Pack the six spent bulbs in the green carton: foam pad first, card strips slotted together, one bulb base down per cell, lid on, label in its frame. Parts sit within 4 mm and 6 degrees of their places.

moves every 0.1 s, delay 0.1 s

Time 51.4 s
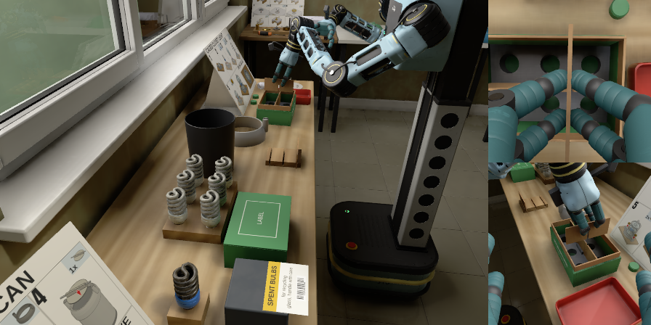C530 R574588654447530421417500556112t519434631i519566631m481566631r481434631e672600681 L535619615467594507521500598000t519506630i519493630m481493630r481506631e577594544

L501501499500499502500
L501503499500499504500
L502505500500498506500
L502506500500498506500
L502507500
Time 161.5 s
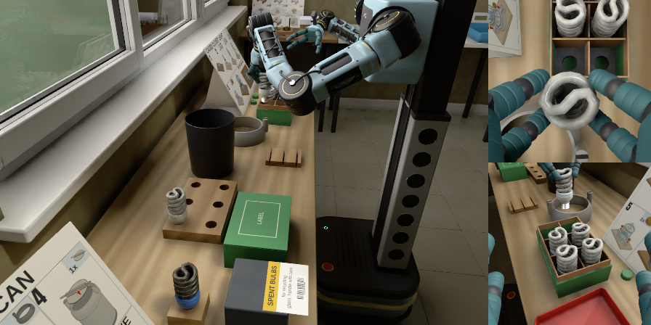C530 R561593651447530421417500556112t519434631i519566631m481566631r481434631e647599647 L519604581510588546598500478028t519522630i519477631m481477631r481522630e537587489

hold
L504499511
L508500524
L510508535499500500500
L511517538500499500500
L507529526501499498500
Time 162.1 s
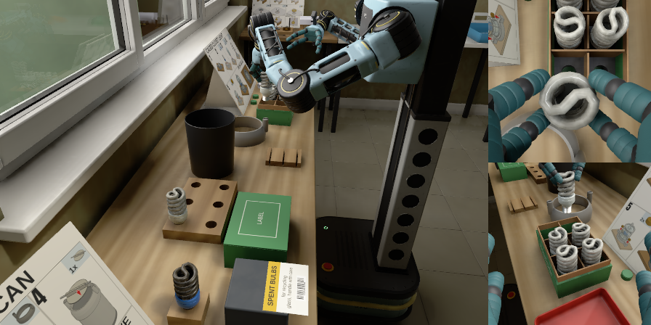C530 R561593651447530421417500556112t519434631i519566631m481566631r481434631e647599647 L520605587511588545598500478028t519522630i519477631m481477631r481522630e536586495

L502537512503499495500
L498537500504500494500
L496532496505500494500
L496523496504500495500
L497515497503500496500
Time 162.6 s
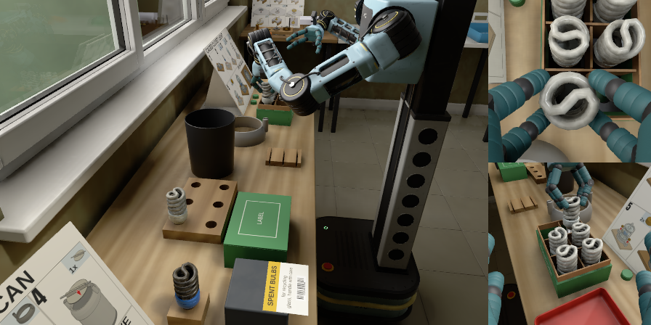C530 R561593650447531421417500556112t519434631i519566631m481566631r481434631e647599647 L521619593517586549597493478028t519522630i519477631m481477631r481522630e541592498

L498509498
L499505498502500499500
L499503497501500500500
L499501497
L499500497499500502500
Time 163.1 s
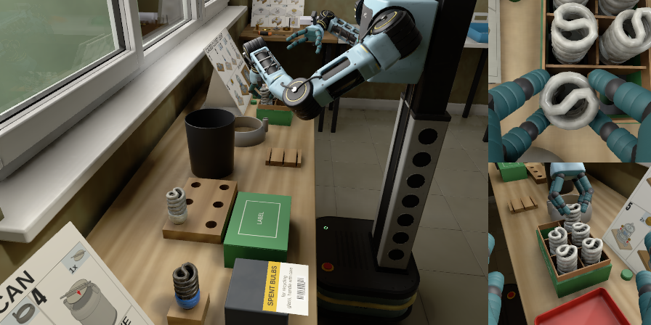C530 R561593651447530421417500556112t519434631i519566631m481566631r481434631e647599647 L520623593519584551597491478028t519522630i519477631m481477631r481522630e541594497

L499500498498500503500
L501500499498500503500
L502501500498500503500
hold
hold
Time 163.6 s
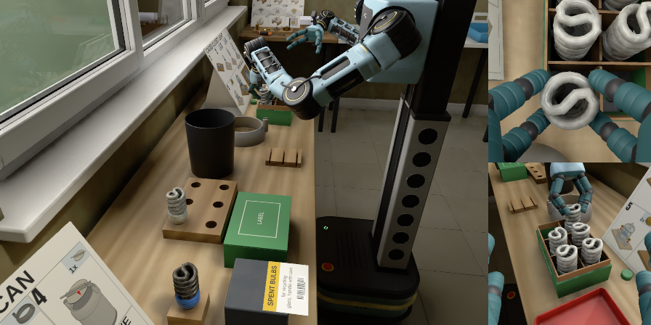C530 R561593651447530421417500556112t519434631i519566631m481566631r481434631e647599647 L520623592517586549597494478028t519522630i519477631m481477631r481522630e541593497

hold
hold
L501500499
L502501500
L503501500500500501500
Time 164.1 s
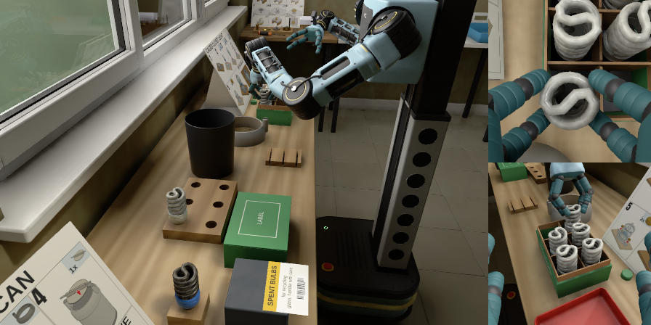C530 R561593651447530421417500556112t519434631i519566631m481566631r481434631e647599647 L520624592516586548597494478028t519522630i519477631m481477631r481522630e541593497

L504501500499500502500
L505502501
L505503502498500503500
L505503502498500503500
L505504502498500504500i501519493m501520493r501483494
